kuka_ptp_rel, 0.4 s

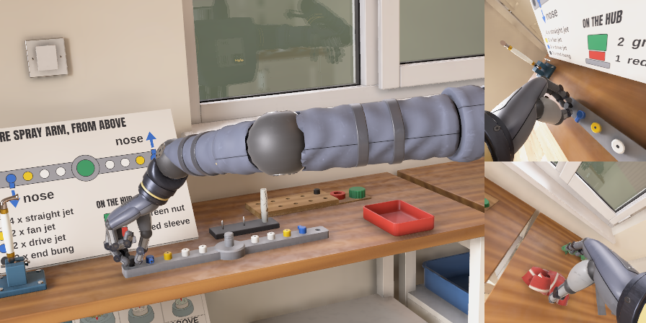R joints 87 40 -62 108 -118 98 -122, 559 -155 1052, 0 0 -100, 100 0 0, 96, tips 15 -12 123, 21 106 124, 4 106 125, -13 107 122, -28 104 102. L joints 69 86 -84 65 61 -56 65, 427 780 835, -1 0 -100, -30 -95 0, 7, tips 14 -36 124, 24 -60 126, 6 -58 125, -10 -40 65, -21 -39 59. Torso joints 615. Base. Camera -806 761 1314, 96 -16 -24, -18 -98 -6

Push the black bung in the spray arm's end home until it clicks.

R: PTP_REL {A1 0.05, A2 -0.25, A3 -0.10, A4 -0.24, A5 -0.08, A6 0.03, A7 -0.02}
L: PTP_REL {A1 -0.52, A2 -0.71, A3 -0.25, A4 -1.18, A5 0.34, A6 0.83, A7 -0.12}
L: GRIP(0.0)
L: SET_thumb({thumb_x 1.6, thumb_y -5.1, thumb_z -3.0})
L: SET_index({index_x -0.5, index_y 3.8, index_z -1.3})
L: SET_middle({middle_x -0.3, middle_y 2.9, middle_z -1.6})
L: SET_ring({ring_x 0.1, ring_y 0.0, ring_z -2.5})
L: SET_little({little_x 1.0, little_y -1.0, little_z -2.5})
